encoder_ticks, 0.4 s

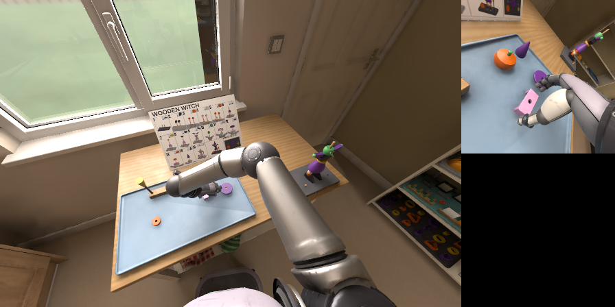R joints 96 -5 55 84 -95 -90 165, 452 43 38, 8 2 -100, 27 -96 1, 65, tips 13 0 105, 20 78 105, 6 78 105, -9 34 55. Torso joints 768. Base. Head -7 49. Camera 129 -10 658, 66 -8 -75, -13 -99 0
3137,1990,2676,3006,962,1023,3928,65,13,0,105,20,78,105,6,78,105,-9,34,55,768,0,0,2048,1964,2601

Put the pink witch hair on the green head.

3120,1980,2661,2992,954,1037,3933,66,13,0,105,20,78,105,6,78,105,-9,34,55,768,0,0,2048,1964,2601
